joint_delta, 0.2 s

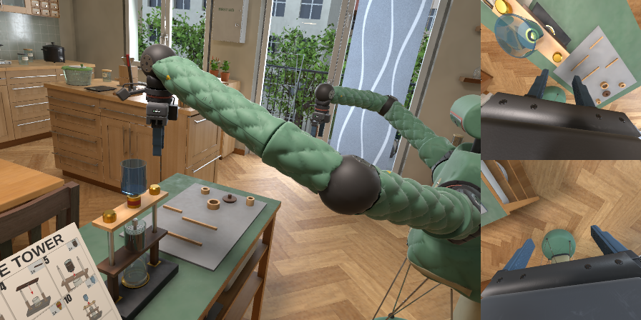R joints 115 49 -94 115 -69 97 -114, 658 -185 261, 0 0 -100, 0 -100 0, 110. L joints 127 58 -109 61 100 -109 -142, 807 719 380, 0 1 -100, 61 -79 -1, 47. Torso joints 451. Base. Camera 245 1307 660, 45 -82 -35, -86 -51 10

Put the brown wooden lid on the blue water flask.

R500501500501500500500500 L486508504570518523565485 B500500500
